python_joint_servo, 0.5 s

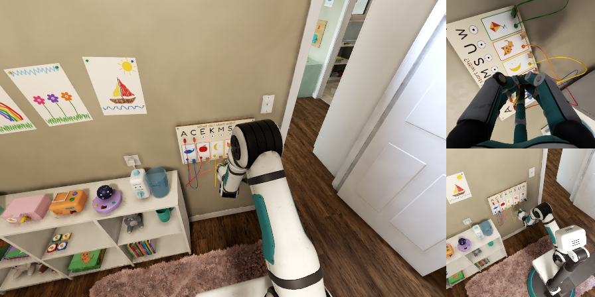R joints -5 44 117 19 -49 -115, 726 1 933, 90 -17 -39, 5 96 -28, 11, tips 0 -11 146, 12 -4 147, 9 12 147, -8 11 147, -11 -3 147. Torso joints 702. Base. Head -12 40. Camera 24 169 1667, 75 -16 -64, -21 -98 0
arm.servo_j([-0.095, 0.775, 2.042, 0.339, -0.856, -2.001])
arm.gripper.move(0.011)
arm.move_thumb(0.000, -0.011, 0.146)
arm.move_index(0.012, -0.004, 0.147)
arm.move_middle(0.009, 0.012, 0.147)
arm.move_ring(-0.008, 0.011, 0.147)
arm.move_little(-0.011, -0.003, 0.147)
torso.move(0.702)
base.move(0.000, 0.000, 0.000)
head.move(-0.208, 0.698)

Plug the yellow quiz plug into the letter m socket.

arm.servo_j([0.002, 0.996, 1.725, 0.034, -1.079, -1.894])
arm.gripper.move(0.000)
arm.move_thumb(0.000, 0.002, 0.137)
arm.move_index(-0.008, 0.003, 0.133)
arm.move_middle(-0.004, -0.006, 0.133)
arm.move_ring(0.005, -0.007, 0.132)
arm.move_little(0.010, 0.004, 0.133)
